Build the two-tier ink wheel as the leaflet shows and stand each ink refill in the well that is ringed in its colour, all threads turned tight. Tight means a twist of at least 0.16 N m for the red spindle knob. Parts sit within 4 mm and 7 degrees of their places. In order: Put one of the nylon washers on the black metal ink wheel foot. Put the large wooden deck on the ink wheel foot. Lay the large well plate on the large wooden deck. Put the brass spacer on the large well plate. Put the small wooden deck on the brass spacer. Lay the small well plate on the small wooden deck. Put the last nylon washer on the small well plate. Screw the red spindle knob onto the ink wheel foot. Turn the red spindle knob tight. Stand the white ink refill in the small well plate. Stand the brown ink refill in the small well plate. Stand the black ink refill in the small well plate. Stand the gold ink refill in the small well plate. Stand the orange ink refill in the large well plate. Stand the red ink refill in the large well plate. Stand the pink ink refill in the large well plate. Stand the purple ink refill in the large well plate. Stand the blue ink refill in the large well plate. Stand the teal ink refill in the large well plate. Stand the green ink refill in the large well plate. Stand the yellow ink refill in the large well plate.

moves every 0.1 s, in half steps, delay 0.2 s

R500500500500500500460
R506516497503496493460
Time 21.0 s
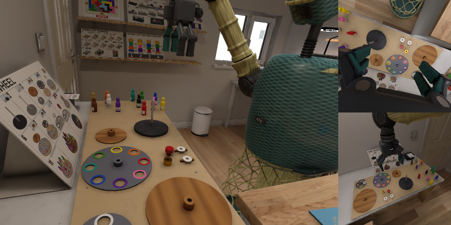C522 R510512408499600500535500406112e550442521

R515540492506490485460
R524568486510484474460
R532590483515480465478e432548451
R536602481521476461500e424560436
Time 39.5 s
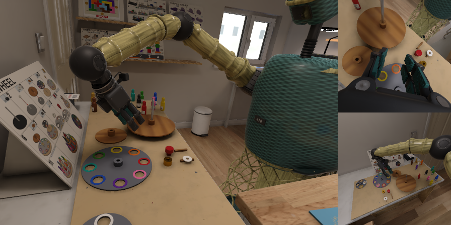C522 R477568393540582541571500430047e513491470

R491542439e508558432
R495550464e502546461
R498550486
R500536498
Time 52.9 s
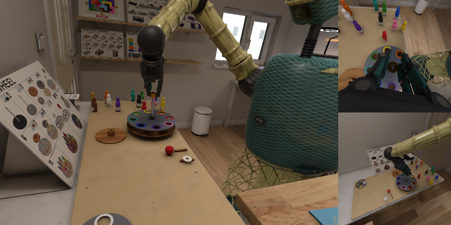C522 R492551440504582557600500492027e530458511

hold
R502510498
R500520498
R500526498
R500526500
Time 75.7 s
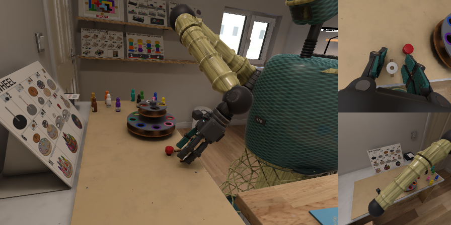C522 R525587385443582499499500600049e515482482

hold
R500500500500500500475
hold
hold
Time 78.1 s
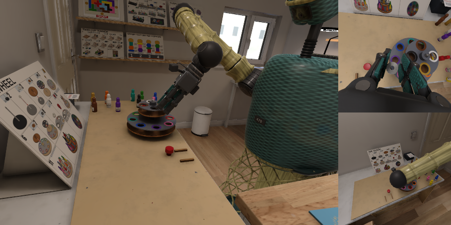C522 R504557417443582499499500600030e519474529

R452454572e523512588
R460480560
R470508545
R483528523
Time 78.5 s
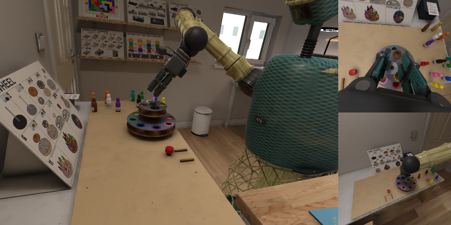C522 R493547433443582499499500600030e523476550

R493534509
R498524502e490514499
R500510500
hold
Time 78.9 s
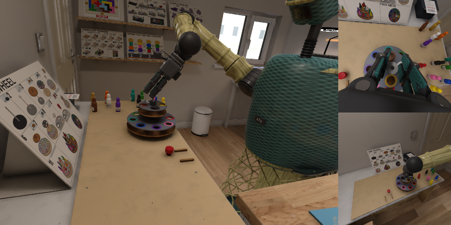C522 R490553438443582500499500600030e524479556

hold
hold
hold
R502508498
R503516495
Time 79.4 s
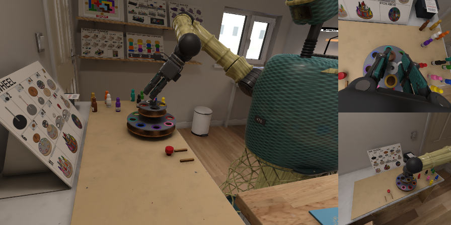C522 R489553438443582499499500600030e523480556

R501520496
R500520498
R502512500
hold
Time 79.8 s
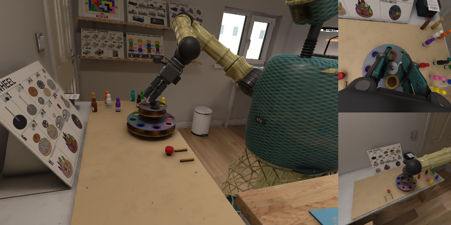C522 R490557437443582500499500600030e522481555

hold
hold
R502500500500500500516
hold
hold
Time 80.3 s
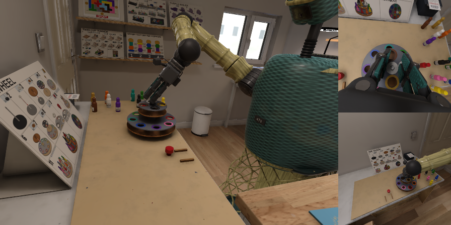C522 R490558437443582500499500600030e522481554

R500498498
R502496498
R514482496
R527468492500496498500e511488505
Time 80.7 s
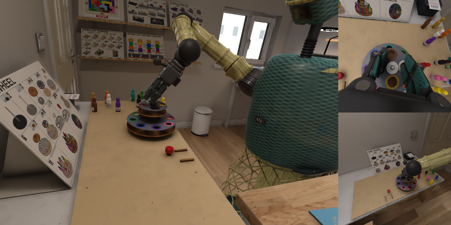C522 R490558437443582500499500600046e522481554

R535466479499490492500e506492499
R537480462500482484500e497498490
R533502437503470475500e481506468
R532522417506460469500e466520448
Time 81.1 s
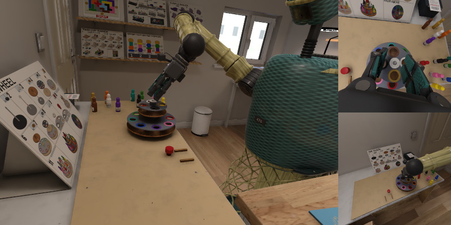C522 R495552435445583497496500600046e523479554

R531532407509454466500e458528433
R531532405511454464500e454532422
R533532404513454466500e454532408
R533534406516454467500e457536399
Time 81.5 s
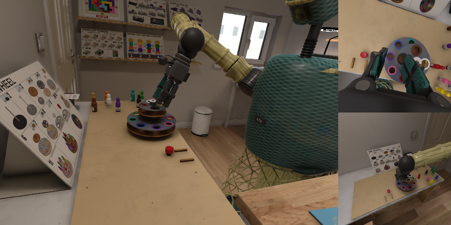C522 R502555419465593490469499595046e517482544

R532544415516456471500e461540397
R528556425515462476500e465544400
R519574447512474482500e470546421
R512584470507484491500e476546447
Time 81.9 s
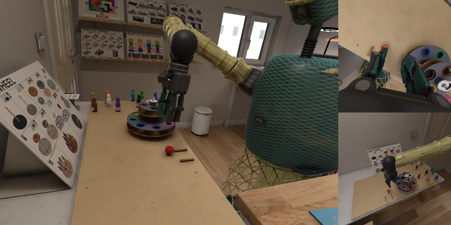C522 R509563400491599494440499580046e508489523

R506572487503492495500e484536472
R501550496e490524489
R502524500
hold
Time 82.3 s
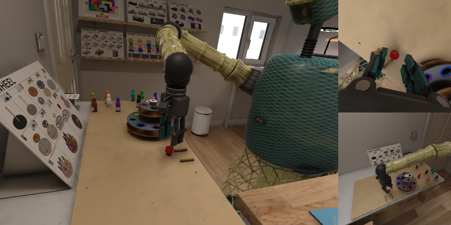C522 R512579392500600500429500570046e503498510

hold
hold
hold
R498516500
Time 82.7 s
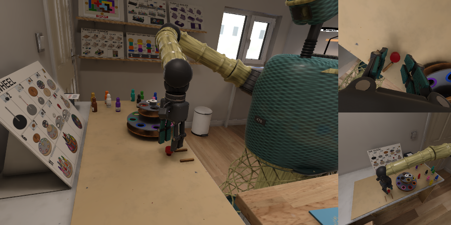C522 R512582392500600500429500570046e503500510

R498532500500500502500
R500536500
R502528500
R500516502
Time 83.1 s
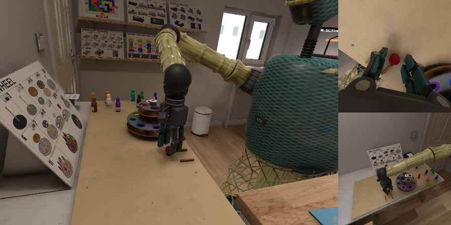C522 R512587392500600500429500570046e502501509

hold
R500500500
R502500498500500500475
Re496508503
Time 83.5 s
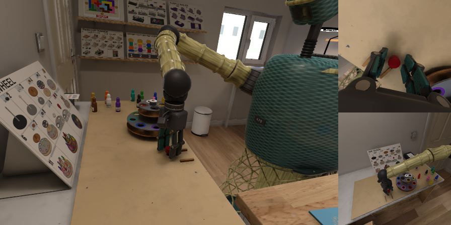C522 R512590392500600500429500570046e502502509

R500500500
hold
hold
R500500500500500500493
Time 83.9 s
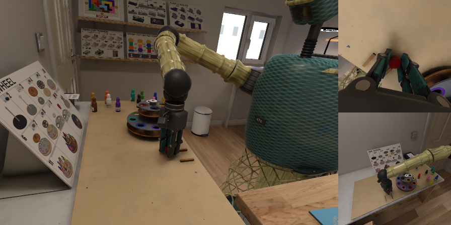C522 R512589392500600500429500570027e501503509

R500500500500500500504
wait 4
R500474500
R499444504500498500500
R494416515500494500500e514468528
R488402530500488500500e514470544
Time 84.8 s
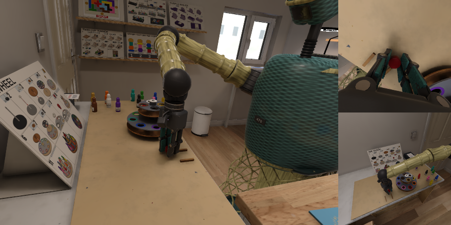C522 R512588392500600500429500570027e502502509

R477412552500480500500e515474562
R470424571502474498500e513486577
R466434584502470498500e513498587
R464440586502470500500e515500587
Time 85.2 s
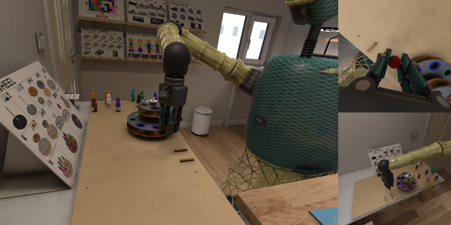C522 R509569399499600499423500564027e505495519

R462442586502468500500e516502585
R464442586502468500500e520504582
R464444586500468500500e521506578
R465450582502470500500e520508570
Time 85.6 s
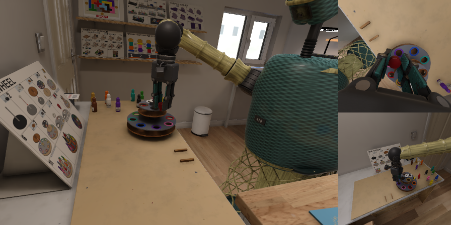C522 R501555417500600500410500545027e508495538

R473474565502476500500e510520553
R480504543502482500500e491552536
R487532524502490500500e483560521
R494542511502496500500e487542510
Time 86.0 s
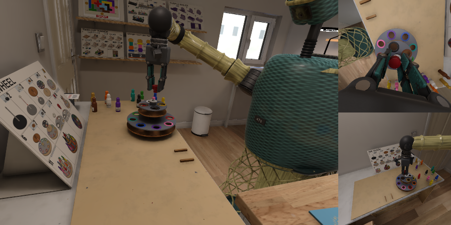C522 R494545434500600499403500525027e512498553

R500528502e494518503
hold
hold
hold
